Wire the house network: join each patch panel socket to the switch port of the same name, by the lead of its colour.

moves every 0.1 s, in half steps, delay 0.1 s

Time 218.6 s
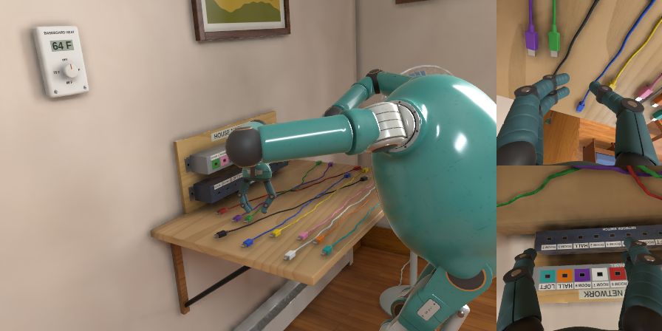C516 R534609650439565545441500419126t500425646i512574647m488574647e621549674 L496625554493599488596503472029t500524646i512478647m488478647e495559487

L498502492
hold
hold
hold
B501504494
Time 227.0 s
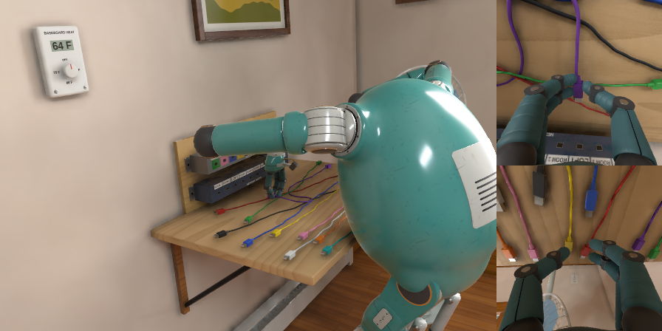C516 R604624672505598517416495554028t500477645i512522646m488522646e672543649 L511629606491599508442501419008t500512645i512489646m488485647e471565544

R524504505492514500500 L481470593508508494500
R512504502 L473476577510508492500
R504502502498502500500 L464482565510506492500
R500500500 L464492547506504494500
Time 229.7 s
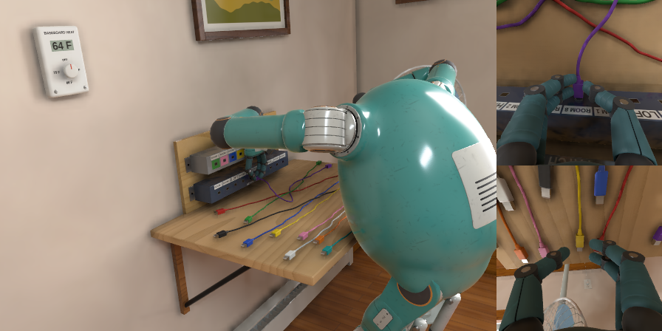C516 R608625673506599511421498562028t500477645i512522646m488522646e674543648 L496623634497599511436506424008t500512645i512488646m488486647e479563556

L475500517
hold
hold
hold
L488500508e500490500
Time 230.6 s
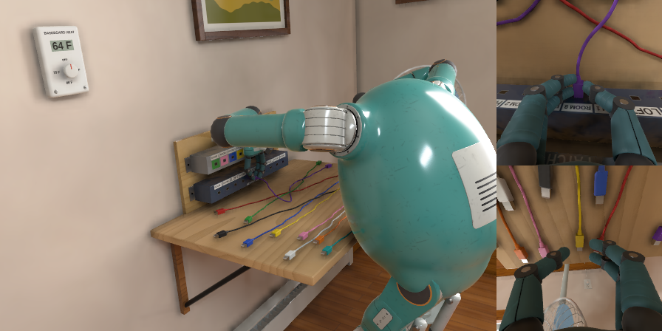C516 R608625673506599511421498562028t500477645i512522646m488522646e673543648 L495623635496599511436506424008t500512645i512489646m488485647e479562556

hold
hold
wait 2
R500518500500504500500
R500536500500506500500t500508498i500494499m500494499
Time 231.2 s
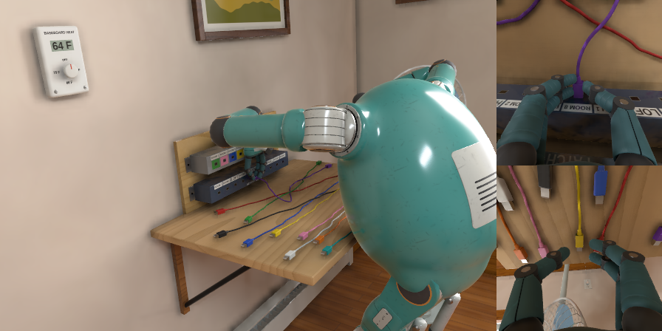C516 R608625673506599511422498562028t500477645i512522646m488522646e673543648 L495623635496599512436507424008t500512645i512489646m488485647e479562556

R500544498500506500500t500502500i500498500m500498500
R498544498500506500500t500507498i500495499m500495499
R498538500t500516494i500487496m500487496e486510508
R500528500t500502500i500498500m500498500
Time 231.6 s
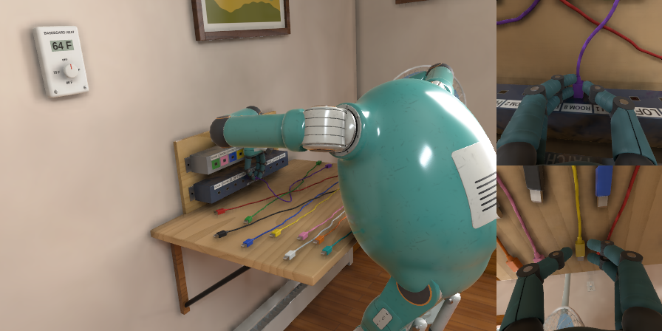C516 R608635673507599510425499566018t500483644i512518645m488518645e671547650 L495623635496599512436506424008t500512645i512489646m488485647e479562556

R500514500t500505499i500495499m500495499
Rt500490504i500507503m500505503
Rt500490503m500504502
R502502500t500490503i500507502m500505502
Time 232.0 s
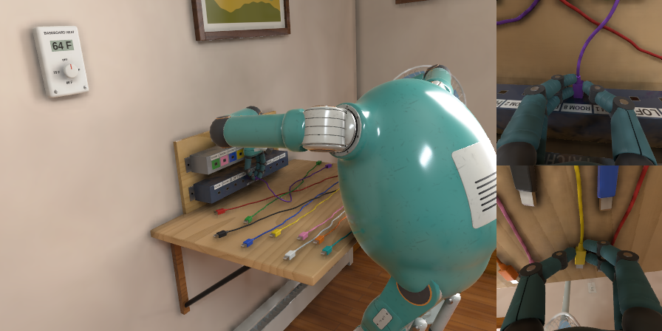C516 R607637673506599510425498566014t500485644i512514645m488517646e670547650 L495623634496599512436506424008t500512645i512489646m488485647e479562556

Rt500491503i500507502m500502500
Ri500506502m500500499
Ri500505502
Rm500499500
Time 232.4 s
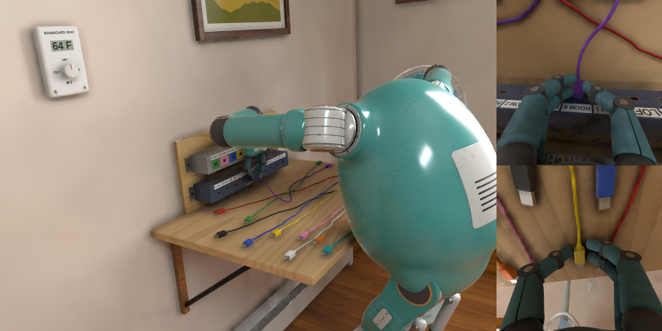C516 R607637673506599510425498566023t500479646i512519646m488519646e670547650 L495623634496599512436507424008t500512645i512489646m488485647e479562556

Rt500501501i500498501m500497500
R502504500t500505500i500496500m500496500
R502502500t500506500i500495500m500496500
R500502500t500507499i500494499m500496500
Rt500506500i500494500m500496501
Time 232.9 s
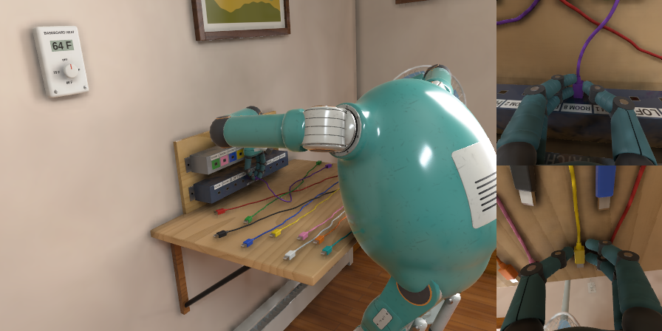C516 R607636673506599510425498566014t500485646i512516647m488516646e670547650 L495623634496599512436507424008t500512645i512489646m488485647e479562556

Rt500501500i500495500m500501500
Ri500495500
Ri500495500m500500499
Rt500508497i500497498m500493498
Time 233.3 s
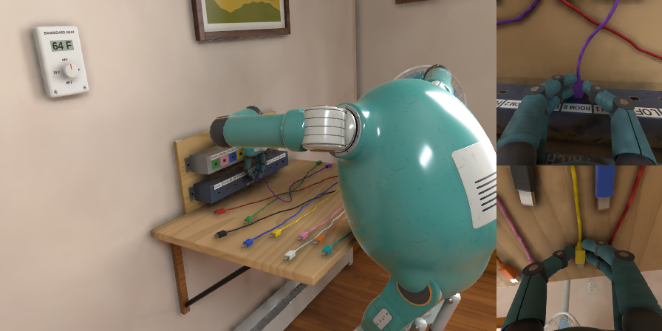C516 R607636673506599510425498566012t500485646i512511647m488516647e670547650 L495623634496599512436507424008t500512645i512489646m488485647e479562556

Rt500514494i500493497m500489497
Rt500519492i500489495m500486495
Rt500517492m500486495
hold
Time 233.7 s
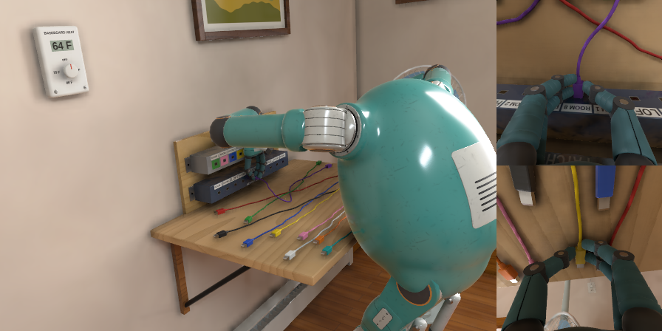C516 R607637673506599510425498566008t500488645i512511646m488515647e670547650 L495623634496599512436506424008t500512645i512489646m488485647e479562556

hold
R494482502500492500500 Lt500486494i500510496m500512495
R486464506500482500500 Lt500496497i500501498m500504497
R472466507500474500500 Lt500507500i500492500m500496499
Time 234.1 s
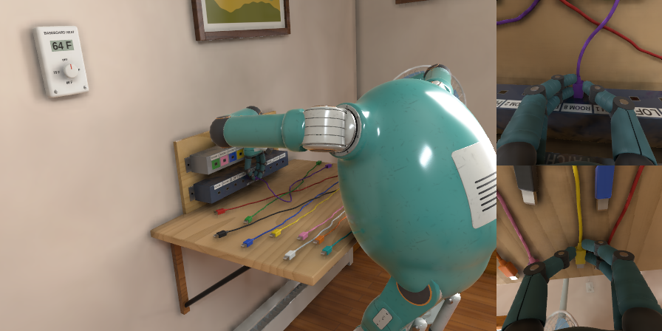C516 R606633674506599511420498561008t500488645i512511646m488515647e670546650 L495623634496599512436506424009t500513645i512488646m488485647e479562556

R460482503500468500500 L502496498t500511500i500489500m500493500
R454492502500464500500 L506476494t500512501i500490501m500493500
R454498502500462498500 L510458486500496500500t500507500
R452500500500462500500 L517460473498484502500t500502500i500498500m500498500
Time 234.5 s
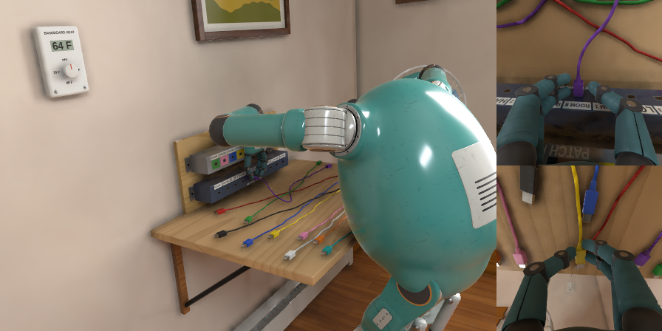C516 R597630674503599512408499538008t500488645i512511646m488515647e664547652 L497619633496599512437507423029t500524646i512478647m488478646e478560555

R452500500502462500500 L521474461498470502500
R452500500502462500500 L521486457500464500500
R452500498500464500500 L519494455500462500500
R450500494500464500500e464502511 L515496455498462500500
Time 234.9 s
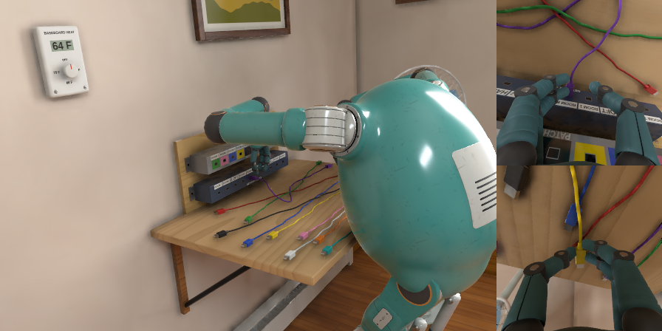C516 R586630674500599512401499510008t500488645i512511646m488515647e657550655 L501615624492599510458506410029t500524645i512478646m488477646e475558550

R450500488500462500500 L509496456498462500500e487492480
R449500478500462500500 L501498456498462498500
R449500470500462502500 L493496456498462500500
R449504460500462500500 L490502454498462500500
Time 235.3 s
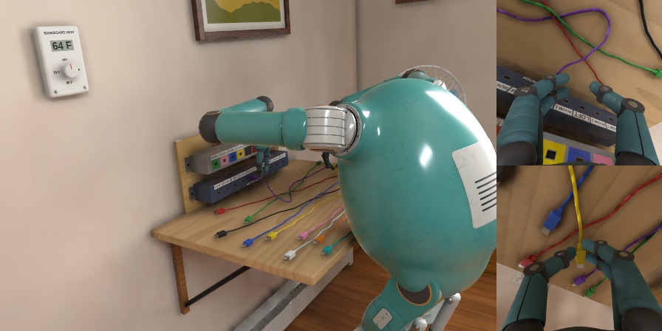C516 R575630669496599512402498482008t500488645i512511646m488515647e649551657 L502614614490599507485505401029t500524645i512478646m488477646e471557545

R446502456500462500500 L491500458498464500500
R446502452500464500500 L489504460498466498500
R446502452500464500500 L491508460498466498500
R444502452500462500500 L491510462498468500500
